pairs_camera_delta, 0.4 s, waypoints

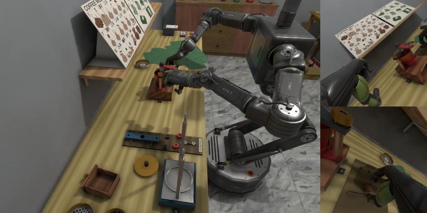R 79 -248 1339, 0 76 65, -91 -27 31, 41, tips 15 19 124, 23 75 125, 6 75 125, -10 40 66, -21 39 59. L 47 -97 932, -40 46 80, 70 71 -5, 33, tips 15 -14 108, 16 -79 110, 6 -44 74, -10 -40 66, -22 -39 60. Base. Camera 760, 0 -75 -66

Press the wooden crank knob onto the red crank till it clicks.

R: position x=+0 y=+12 z=+11 rotation rx=+0.3 ry=+0.0 rz=+0.0 grip=+1 thumb thumb_x=+0 thumb_y=+0 thumb_z=+0 index index_x=+0 index_y=+0 index_z=+0 middle middle_x=+0 middle_y=+0 middle_z=+0 ring ring_x=+0 ring_y=+0 ring_z=+0 little little_x=+0 little_y=+0 little_z=+0 | L: position x=+0 y=+0 z=+0 grip=-1 thumb thumb_x=+0 thumb_y=+0 thumb_z=+0 index index_x=+0 index_y=+0 index_z=+0 middle middle_x=+0 middle_y=+0 middle_z=+0 ring ring_x=+0 ring_y=+0 ring_z=+0 little little_x=+0 little_y=+0 little_z=+0 | base forward=+0 left=+0 turn_left=+0.0
